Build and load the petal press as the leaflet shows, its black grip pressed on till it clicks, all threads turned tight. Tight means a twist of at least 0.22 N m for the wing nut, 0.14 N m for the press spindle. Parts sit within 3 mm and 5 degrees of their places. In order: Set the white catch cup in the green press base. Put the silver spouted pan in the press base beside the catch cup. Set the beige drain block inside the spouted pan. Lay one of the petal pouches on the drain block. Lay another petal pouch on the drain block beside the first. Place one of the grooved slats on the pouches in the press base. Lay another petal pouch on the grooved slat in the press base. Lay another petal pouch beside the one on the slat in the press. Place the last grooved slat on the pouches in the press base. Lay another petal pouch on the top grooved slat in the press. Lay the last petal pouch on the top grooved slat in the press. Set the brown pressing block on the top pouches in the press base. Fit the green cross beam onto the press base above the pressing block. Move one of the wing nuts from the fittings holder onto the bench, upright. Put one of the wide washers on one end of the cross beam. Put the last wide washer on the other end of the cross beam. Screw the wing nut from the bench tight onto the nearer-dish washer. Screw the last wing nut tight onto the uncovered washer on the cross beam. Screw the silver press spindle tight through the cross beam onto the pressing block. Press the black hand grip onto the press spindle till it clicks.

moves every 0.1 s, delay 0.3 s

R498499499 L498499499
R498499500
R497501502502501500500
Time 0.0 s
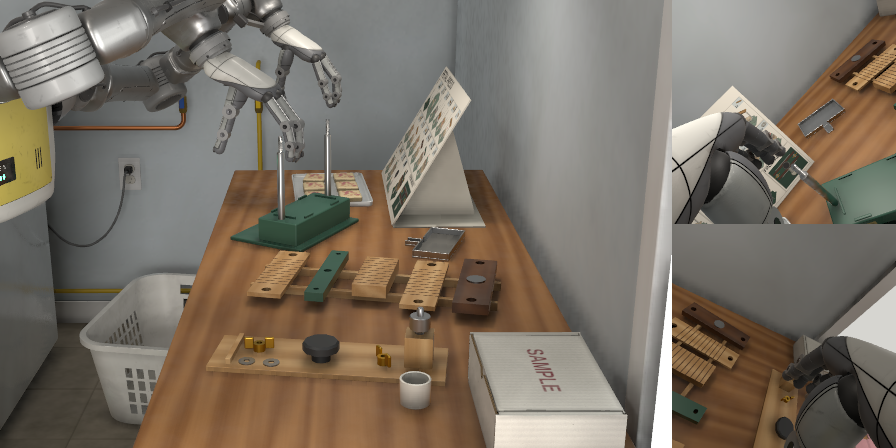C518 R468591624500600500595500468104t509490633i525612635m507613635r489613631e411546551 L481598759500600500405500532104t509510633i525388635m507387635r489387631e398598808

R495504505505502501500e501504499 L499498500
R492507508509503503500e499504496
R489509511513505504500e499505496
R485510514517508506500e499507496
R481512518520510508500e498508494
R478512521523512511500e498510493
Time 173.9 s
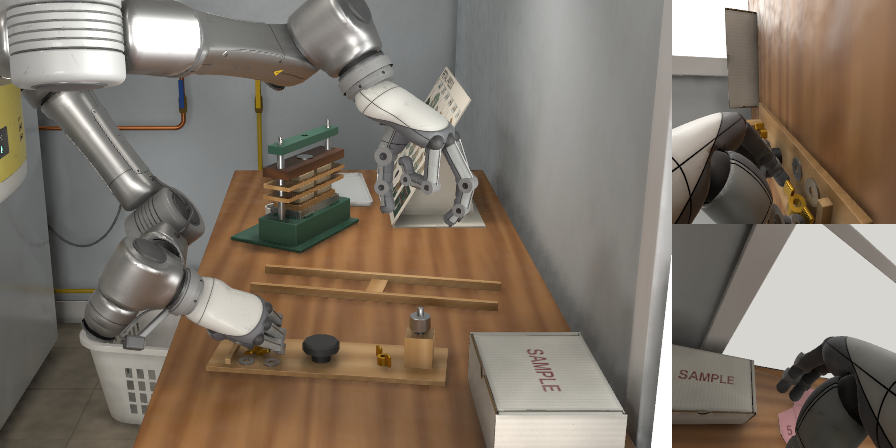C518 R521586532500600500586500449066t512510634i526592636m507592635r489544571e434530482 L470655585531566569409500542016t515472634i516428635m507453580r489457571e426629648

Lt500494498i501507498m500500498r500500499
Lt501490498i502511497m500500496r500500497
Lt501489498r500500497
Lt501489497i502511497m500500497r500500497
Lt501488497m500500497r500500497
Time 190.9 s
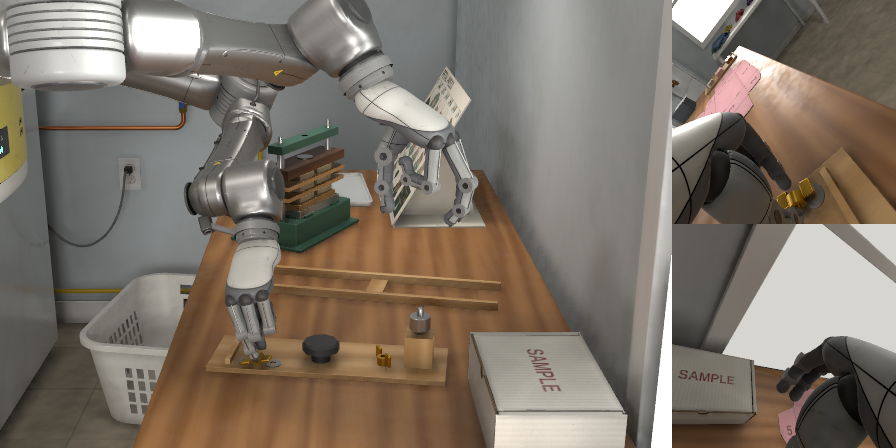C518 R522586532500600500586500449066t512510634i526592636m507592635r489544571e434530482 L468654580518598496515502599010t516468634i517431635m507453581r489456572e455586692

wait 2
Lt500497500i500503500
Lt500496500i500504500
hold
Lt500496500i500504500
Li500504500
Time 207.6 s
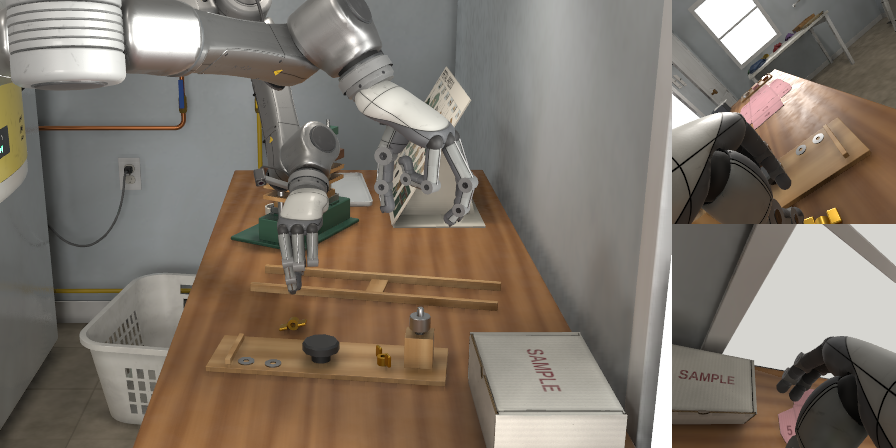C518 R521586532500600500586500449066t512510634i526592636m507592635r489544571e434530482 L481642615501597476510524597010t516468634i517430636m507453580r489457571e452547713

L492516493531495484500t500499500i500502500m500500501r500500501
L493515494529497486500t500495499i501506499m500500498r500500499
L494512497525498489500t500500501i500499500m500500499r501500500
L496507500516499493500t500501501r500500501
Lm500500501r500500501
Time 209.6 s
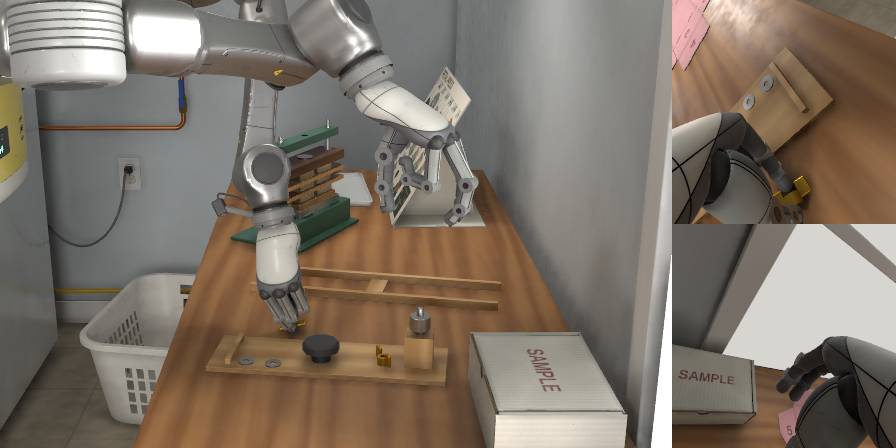C518 R522586532500600500586500449066t512510634i526592636m507592635r489544571e434530482 L480656614529590533502465593007t516466634i517433635m507453580r489457572e462529670

L499500502500500503500i499497501
L499499502500501506500
L499499502500501506500
L499500501500500503500i499497501
L499500501
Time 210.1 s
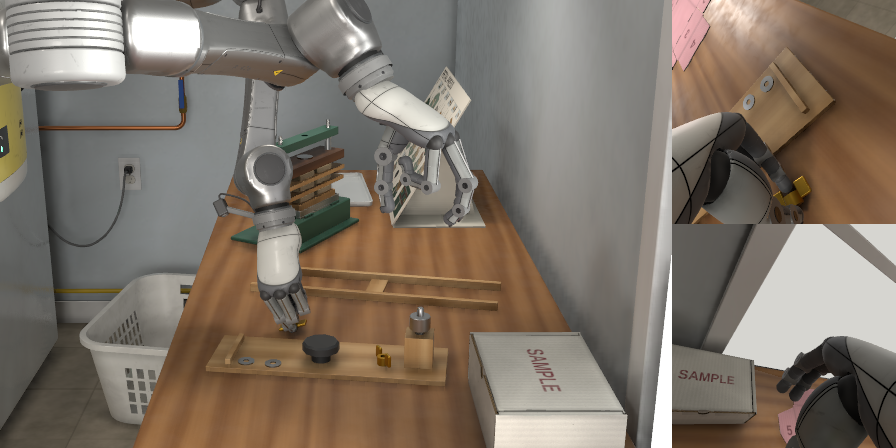C518 R521586532500600500586500449066t512510634i526592636m507592635r489544571e434530482 L480657614526591533504465594007t516466634i517434635m507453580r489457572e462528669

hold
Lt500497500i500500501
Lt501494500i501505500
Li501506500
Lt500499500i501507500
Lt500496499i500504499
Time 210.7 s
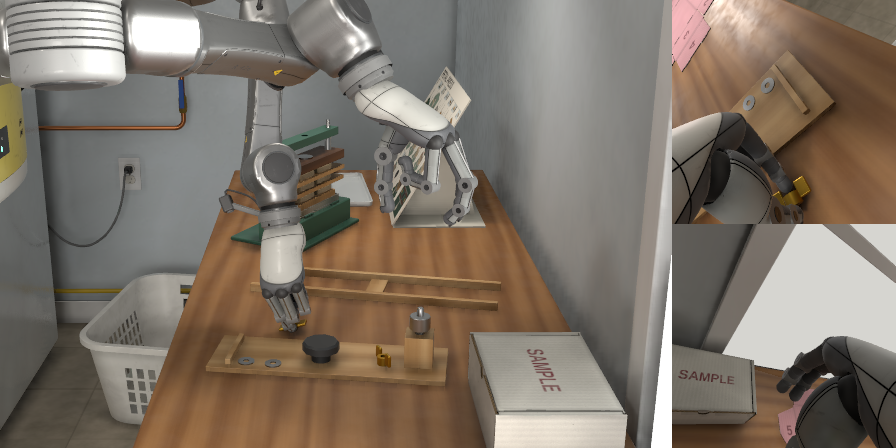C518 R521586532500600500586500449066t512510634i526592636m507592635r489544571e434530482 L480656614524591533505465594005t516465635i517434636m507453580r489457572e462528668

Lt501490497i501508497m500500498r500500498
Lt502485495i502511495m500500496r500500497
Lt501485495i502512495r500500497
Lt501486495m500500497r500500497
Lt501489496i502511496m500500497r500500497
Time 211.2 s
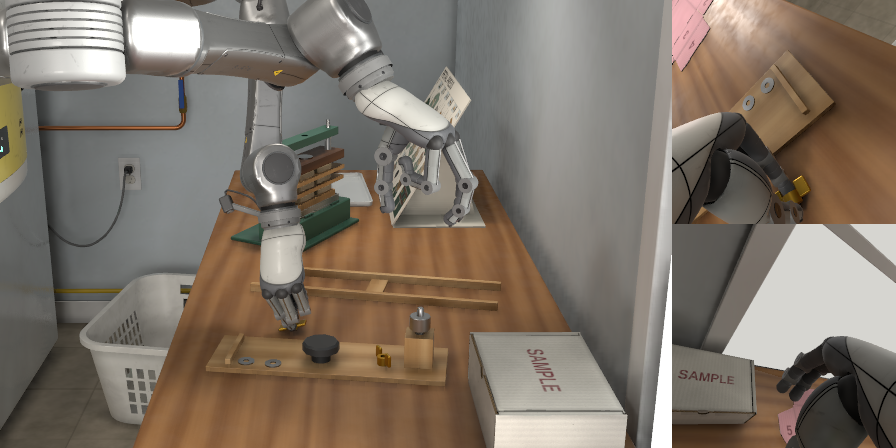C518 R521586532500600500586500449066t512510634i526592636m507592635r489544571e434530482 L480657614523591533505465594001t516463635i517438636m507453579r489457571e462528668

Lt500493498i501507498m500500497r500500497
Lt500494499i501506498m500500497r500500497
Lm500500497r500499497
hold
Lt501493498r500498499
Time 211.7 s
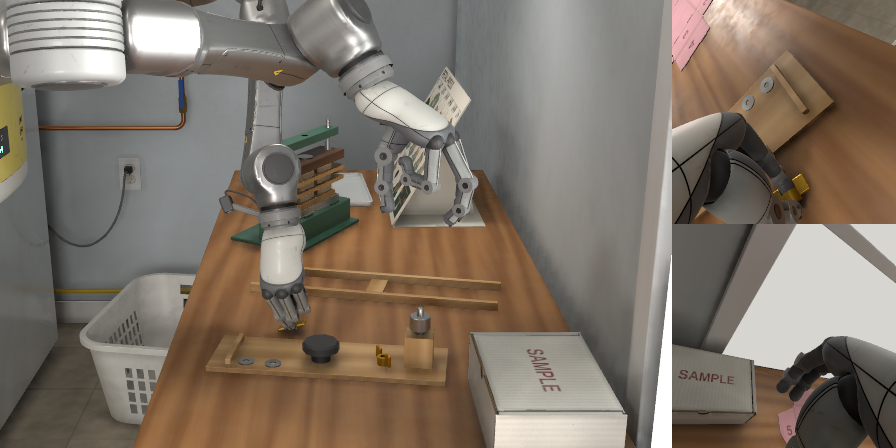C518 R521586532500600500586500449066t512510634i526592636m507592635r489544571e434530482 L480657614523591533505465594000t516462634i517438636m507453574r489457566e462528668

hold
hold
L499499502
hold
hold
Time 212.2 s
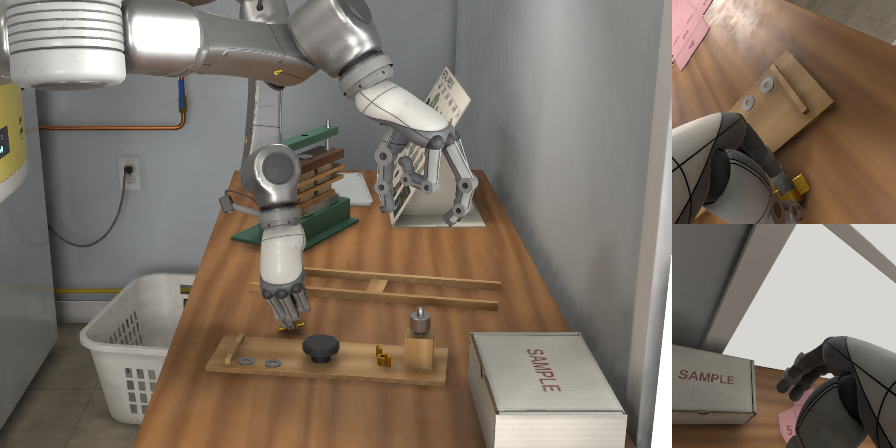C518 R521586532500600500586500449066t512510634i526592636m507592635r489544571e434530482 L480657614523591533505465594001t516463635i517438635m507453572r489454563e462528668

hold
L499498501
L499496501
L500495502496500501500
L500495503492500503500
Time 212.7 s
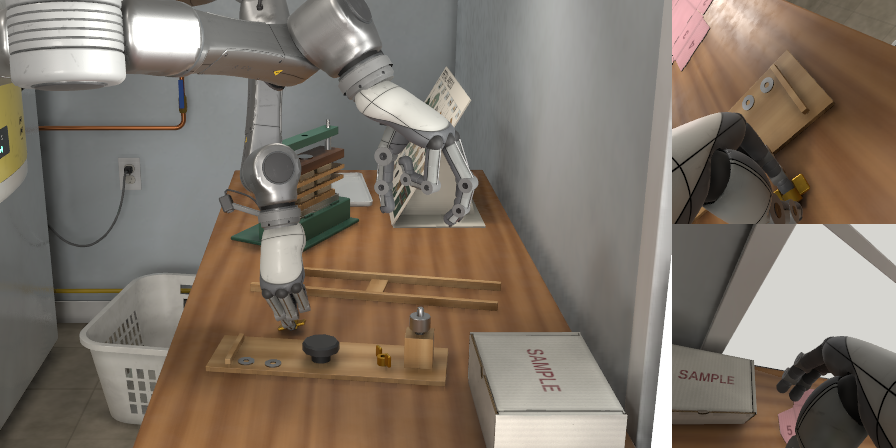C518 R521586532500600500586500449066t512510634i526592636m507592635r489544571e434530482 L480656614523591533505465594001t516462635i517438636m507453572r489454563e462528668

L501496506487500505500t501493498
L501497507483501506500t501492498i501507498
L501497508481501507500t500491498i501508498m500499499r500500499
L501498508481501507500t501490497i502509497m500499498
L501499508480501507500t501489496i502511496m500499497r500499498
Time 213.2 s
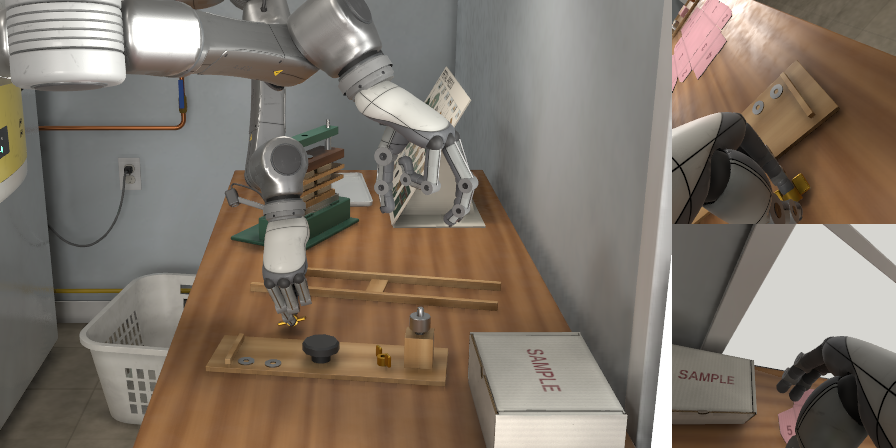C518 R521586532500600500586500449066t512510634i526592636m507592635r489544571e434530482 L480655615518597518507481598001t516462634i517438636m507453572r489454563e461534685

L501500508480502507500t501488496i502512496
L502501508480502507500t501487496i502512496
L502501507481502506500t501487496m500500499
L501502507481502506500t501487496
L501502507481502506500t501487496
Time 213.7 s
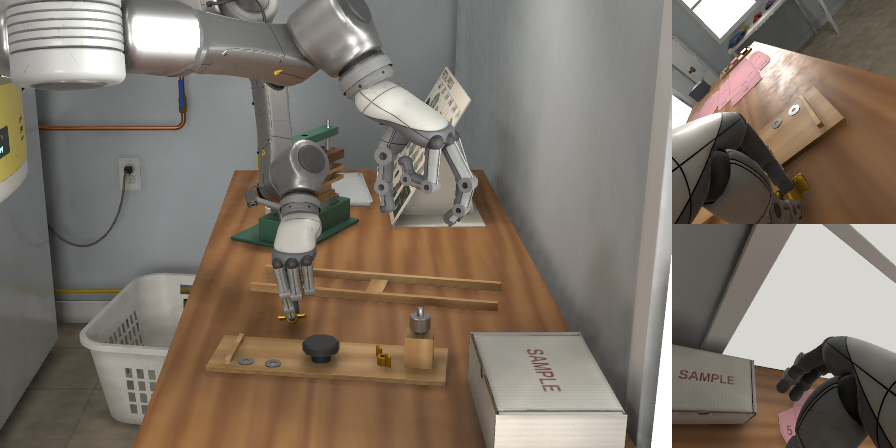C518 R521586532500600500586500449066t512510634i526592636m507592635r489544571e434530482 L480654617505599484510515598001t517462634i518439636m507451569r489453561e454553710

L501503506482502505500t500492497i500508497r500500499
L501504505484502504500t500494498
L500503503489502503500t499505502i499495502m500502512r500503511
L499502501494501502500t500501502i500499502
Lt500499501i500501501
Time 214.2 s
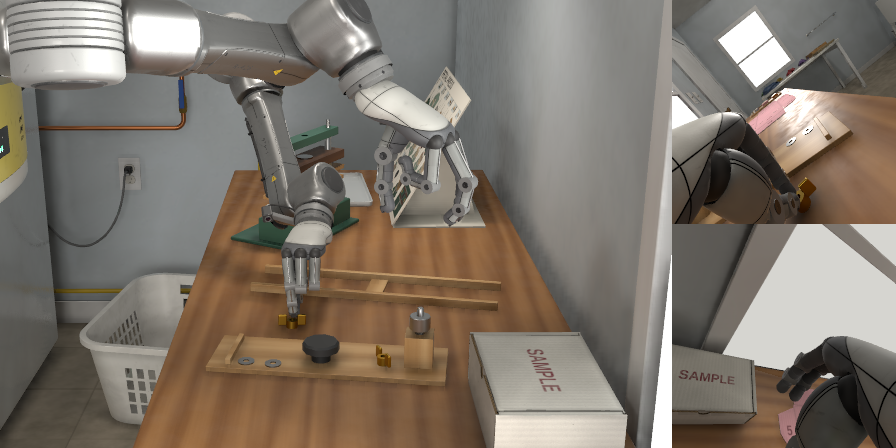C518 R521586533500600500586500449066t512510634i526592636m507592635r489544571e434530482 L481655620495589455511546588000t518455633i518445634m507451568r489453560e447569718

L499500499499500500500t500496500
L499499500t500497499i500504499
Lt501491497i502510497m500500498r500500497
L499499500t501493497i502509497m500500496
L499497500t501492497i502509497r500500497
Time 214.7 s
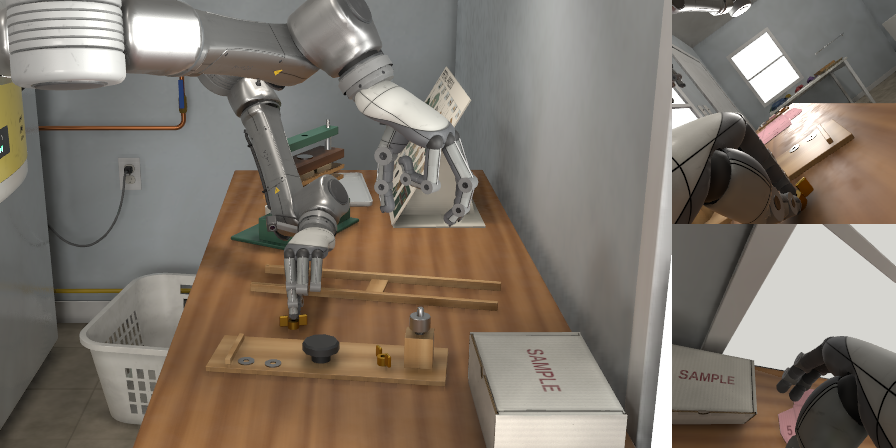C518 R521586532500600500586500449066t512510634i526592636m507592635r489544571e434530482 L481656619493586450511551585000t517457635i518443636m507453580r489456571e447572718

L499494500t501491497i501510496m500500497r500500497
L499490500t501489497i501511496m500500497r500500497
L499487500t501488496i501512495m500500497r500500497
L499482500501500500500t501487495i502513495m500500497r500499497
L499478499504500499500t501488496i502512496m500500497r500499497
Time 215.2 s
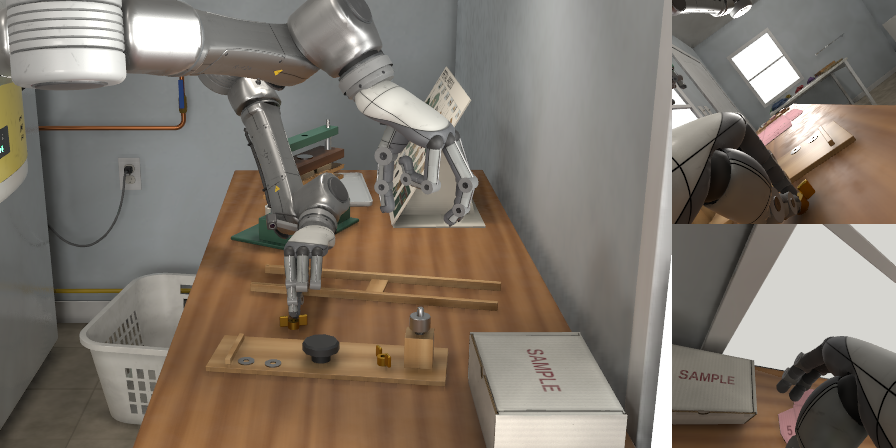C518 R522586532500600500586500449066t512510634i526592636m507592635r489544571e434530482 L481654619493586450511551585000t517456634i518445635m507453575r489456566e447571719

L499477498512500498500t501497499i501503499m500500497r500499497
L498478496520500497500m500499498r500499498
L498478495526500497500t501497499i501501500m500499501r500500501
L498479495527500497500t501497499i500499500m500500505r500501504
L499480496525500497500t501496499m500501506r500501506
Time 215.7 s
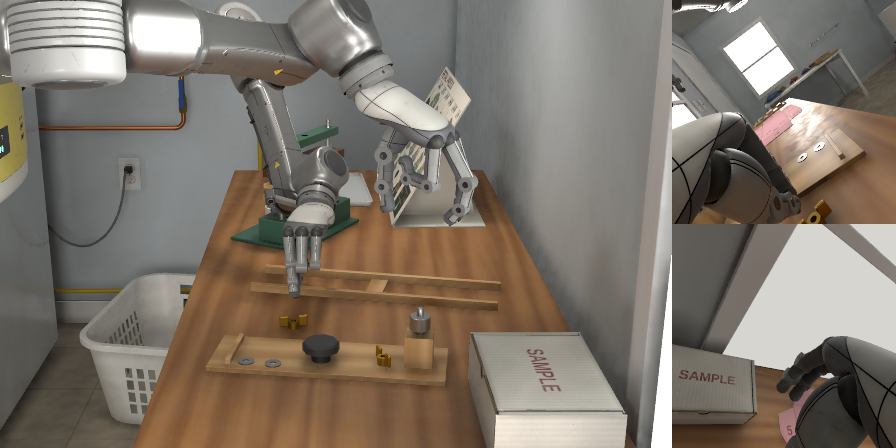C518 R521586533500600500586500449066t512510634i526592636m507592635r489544571e434530482 L481644619495593463512537592000t517458635i519446635m507453570r489455562e449556718

L499485497520500497500t501494498i500503499m500500503r500500503
L499491499512500498500t501496499i500499500m500500502r500500502
Li500499500m500500502r500500502
Lr500501502
Lt501497499m500500502
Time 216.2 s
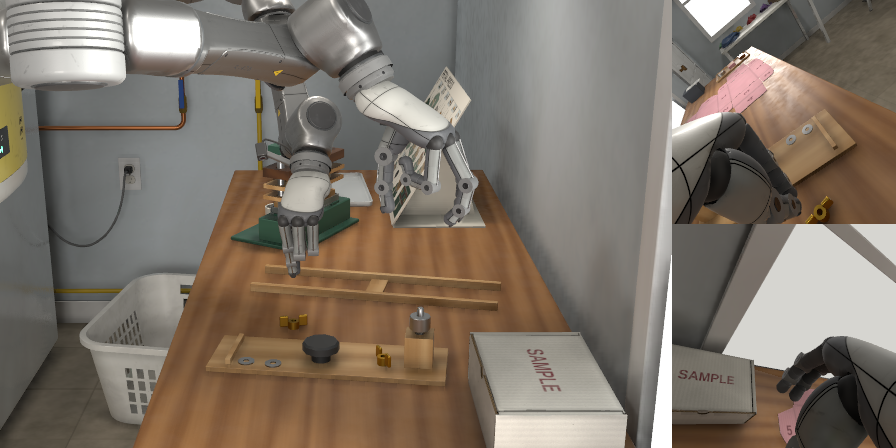C518 R521587532500600500586500449066t512510634i526592636m507592635r489544571e434530482 L481637619500600500512500599000t517458635i519446635m507453575r489456567e456526698

Lr500500501
Lr500500501
hold
hold
hold
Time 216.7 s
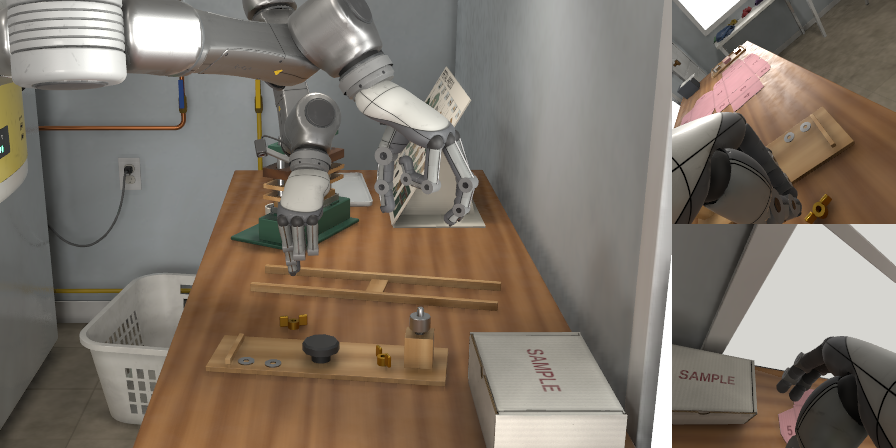C518 R522586532500600500586500449066t512510634i526592636m507592635r489544571e434530482 L481637619500600500512500599000t517459635i519446635m507453578r489456570e456526697

hold
hold
hold
hold
hold
Lr500500499
hold
hold
Li500498500
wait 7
Lt501497498
hold
Lt501496498i500499500
Lt501495499i500500499m500500498r500500499
Lt500498499i500497500
Lt499505501i498485503
Lt495528503i497462504m500500501
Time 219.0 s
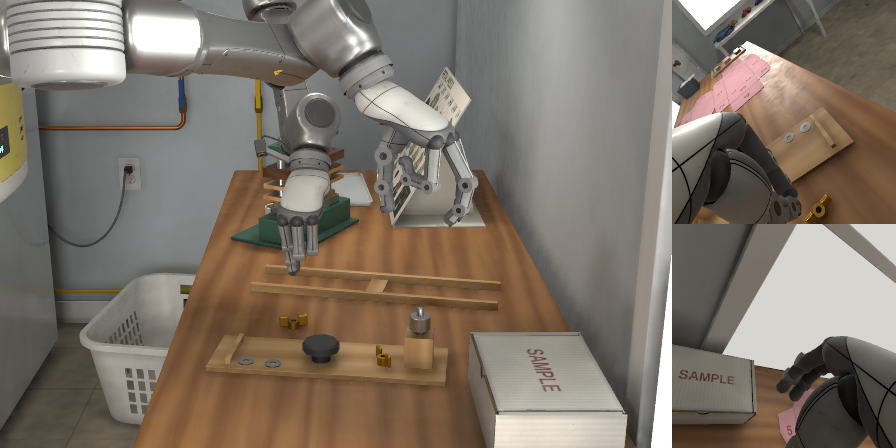C518 R521586532500600500586500449066t512510634i526592636m507592635r489544571e434530482 L481637619500600500512500599000t517459634i519447635m507453577r489456568e456526698

Lt493542501i498450500m500500503r500500502
Lt493543497i499455496m500500504r500500503
Li500475495
Lt498513497i500487496
hold
Lt500501500
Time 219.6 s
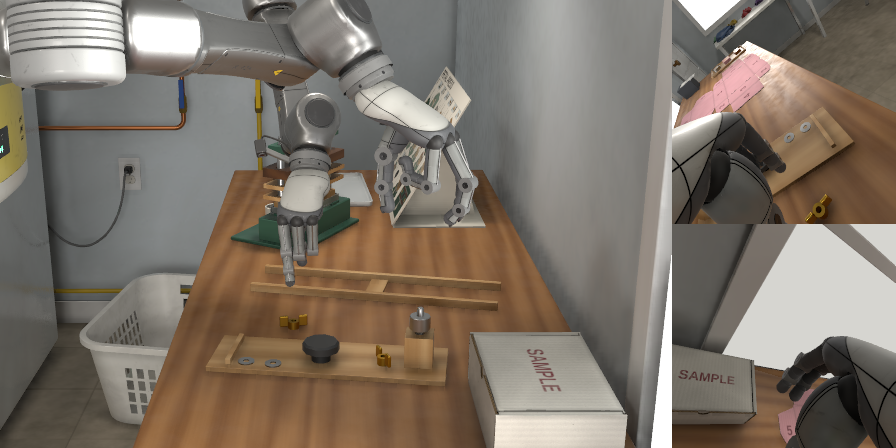C518 R521586532500600500586500449066t512510634i526592636m507592635r489544571e434530482 L481637619500600500512500599056t510499636i516400637m507453579r489457570e456526698

L497500496t501497501i499500500
L491502484500499500500t501493501i500504500
L485505470500498500500t502490501i500507500
L479508457499498500500t502489500i500510499
L476510450499498500500t502490500i500510499
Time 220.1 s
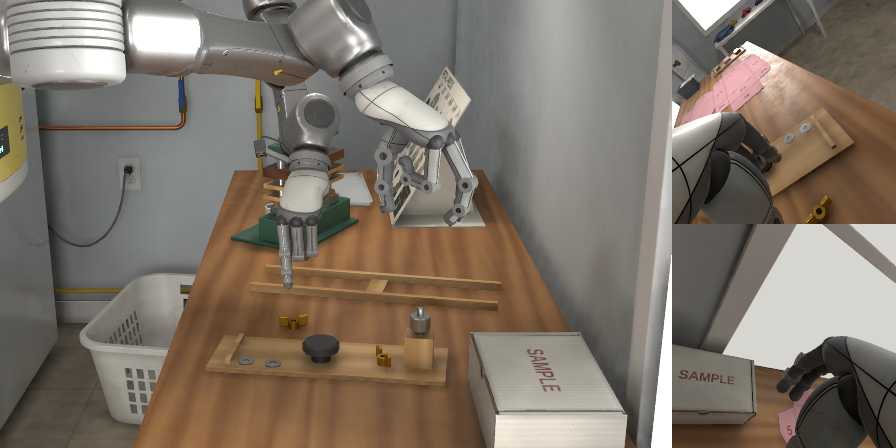C518 R521586532500600500586500449066t512510634i526592636m507592635r489544571e434530482 L480637618500600500512500599071t509510633i516392636m507453581r489456571e456526697

L474511447500497500500t502490497i500510495
L475513449500497500500t502490494i500510492
L477514453t502490491i500509490
L482516464499498499500t502490491i500509493
L489518480t502490495i501509497
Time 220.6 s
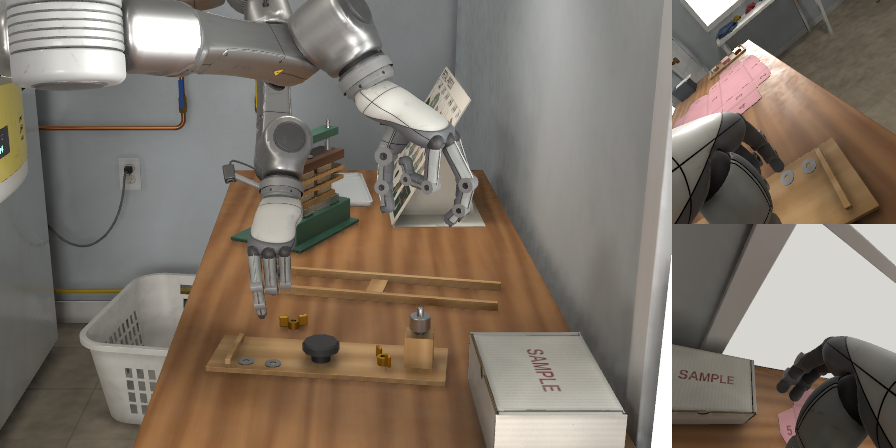C518 R522586532500600500586500449066t512510634i526592636m507592635r489544571e434530482 L469643592499600501507499600041t512490631i516412630m507453581r489456571e462534680

L495515494t502491497i501504499
L498508500t501494499i500504500
Lt499503503i501504499m500500499
Lt499508502i500501500
Lt500503499i500500501
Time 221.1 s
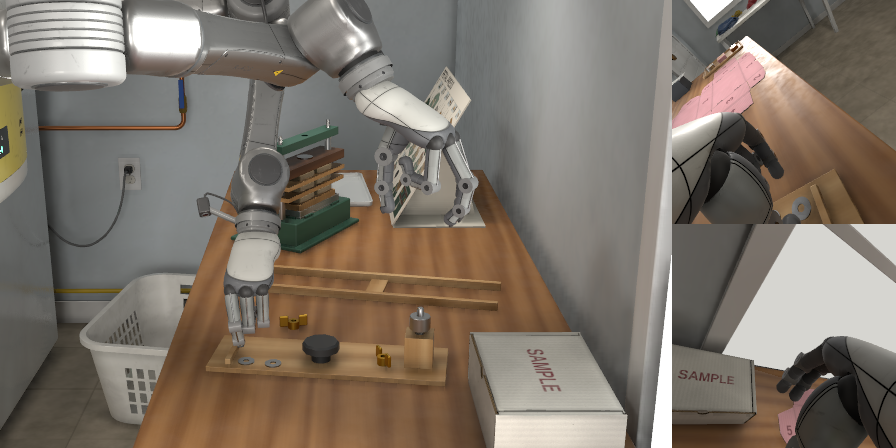C518 R522586532500600500586500449066t512510634i526592636m507592635r489544571e434530482 L464651582500600500505500600021t515475622i517422624m507453581r489456571e464543672

Lt501498498i500499501
Lm500500501
Lt501495499i500500499
L499502501t501494499i501506498m500500499r500500499
L500508501t501498500i500500499m499500500r500500501
